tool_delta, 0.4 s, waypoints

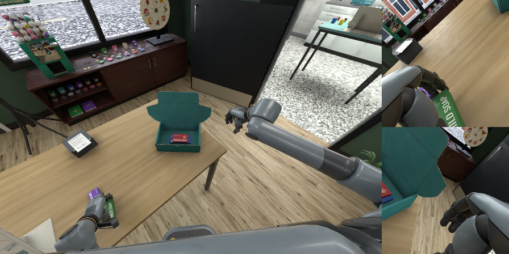R 197 513 430, -1 100 2, -28 -2 96, 45, tips 17 16 124, 26 78 125, 6 78 125, -15 78 121. L -347 689 112, 1 100 3, 46 3 -89, 75, tips 17 -1 124, 28 -92 125, 6 -93 125, -17 -92 121. Base. Head -6 50. Camera 736, 0 77 64, 100 0 0

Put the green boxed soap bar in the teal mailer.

R500500500500500500501t500500500i501500500m500500500r500500500 L626420451500500516485t501479500i499512500m500506500r500504500 B500500500
